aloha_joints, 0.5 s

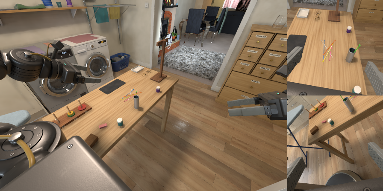R joints 91 30 -70 96 -57 35 -83, 508 -14 279, -23 83 -52, 91 0 -40, 110. L joints 85 125 -57 143 -48 2 -70, 338 520 295, 86 -4 -50, -11 -99 -11, 110. Torso joints 648. Camera 118 52 554, 61 47 -64, 61 -79 0
[1.479, 2.189, -1.000, 2.493, -0.836, 0.041, -1.229, 1.00, 1.588, 0.530, -1.216, 1.672, -1.002, 0.617, -1.443, 1.00, 0.648]

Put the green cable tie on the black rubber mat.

[1.290, 1.866, -0.873, 2.480, -0.970, -0.055, -1.190, 0.52, 1.588, 0.530, -1.216, 1.672, -1.002, 0.617, -1.444, 1.00, 0.648]
